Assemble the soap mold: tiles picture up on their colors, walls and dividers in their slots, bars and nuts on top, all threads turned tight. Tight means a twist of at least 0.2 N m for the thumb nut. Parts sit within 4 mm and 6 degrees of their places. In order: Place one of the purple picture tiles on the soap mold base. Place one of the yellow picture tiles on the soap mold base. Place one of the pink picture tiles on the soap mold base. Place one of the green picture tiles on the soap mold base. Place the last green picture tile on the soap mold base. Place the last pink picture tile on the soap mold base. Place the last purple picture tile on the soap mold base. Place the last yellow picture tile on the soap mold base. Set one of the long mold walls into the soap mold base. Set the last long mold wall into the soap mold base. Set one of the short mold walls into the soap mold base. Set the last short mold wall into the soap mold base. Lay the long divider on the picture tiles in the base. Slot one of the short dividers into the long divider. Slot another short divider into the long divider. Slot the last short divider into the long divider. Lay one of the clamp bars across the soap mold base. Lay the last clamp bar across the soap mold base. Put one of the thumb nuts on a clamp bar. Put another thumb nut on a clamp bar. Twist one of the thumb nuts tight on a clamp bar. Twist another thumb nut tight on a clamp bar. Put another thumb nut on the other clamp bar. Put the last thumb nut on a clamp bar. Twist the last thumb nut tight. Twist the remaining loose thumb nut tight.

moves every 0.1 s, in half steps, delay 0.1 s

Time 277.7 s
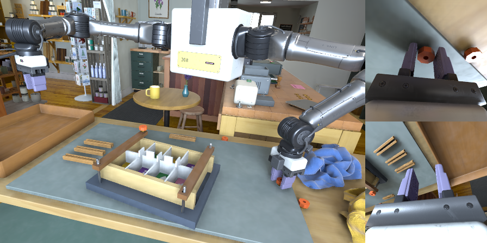C523 R378555433500600500415500553034e384503514 L586611391500600501533500406027e649516410

hold
hold
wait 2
R514504499500494500505 L497482500
R535508500500486500500 L493462499500496500500
R566514499500474500500 L477436498500486500500
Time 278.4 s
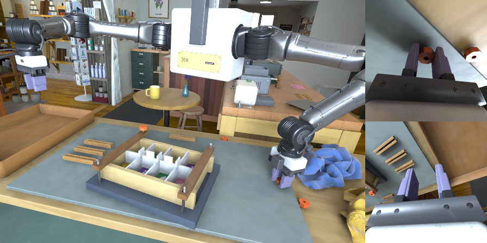C523 R380556433500600500413500550034e383503514 L586608391500600501534500406027e650515411

R593520496500462500500 L453418495500474500500
R612524494500454500500 L423410492500460500500
R620526494500452500500 L399414488500448500500e451496438
R622528495500452500500 L385434486500440500500e425498419
R623528497501450499500 L381456485500438500500
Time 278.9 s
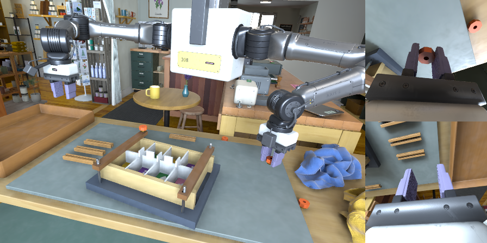C523 R408562432499600500401499513039e385505508 L567586389500600500565500424027e640514400

R624528498501450499500e515506446 L382480489500438500500
R623528497500450500500e520506437 L381492488500436500500
R623526497500450500500e527512427 L381496488500436500500
R623526497500450497500e534516422 L382494486499436501500
R622526495500452497500 L382494486499436501500
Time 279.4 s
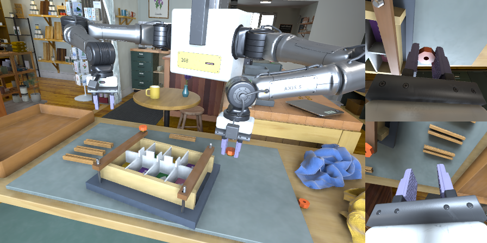C523 R442569431499600500406499465039e391508489 L534581385501600500596499474027e610516381

R615530497500454500500 L383498488501436501500
R596528496500462500500 L381496488499436501500e387510475
R571528497500472500500 L382496486499438501500e386504482
R538528500500484500500 L382494486499438501500
R514528499 L382494486499436501500
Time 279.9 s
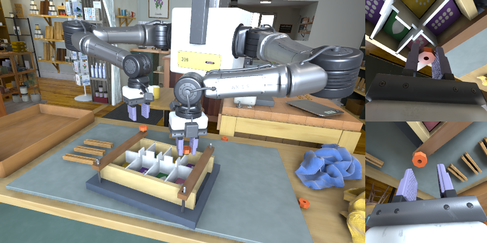C523 R468578430499600500424499435039e402514473 L501580382500600500594500533027e578520375

R503518500500498497500 L382496486499436501500
L382496486500436500500
R499500499500500500500 L382496486500436500500
L382494486499438501500e385498530
L390496486497440500500
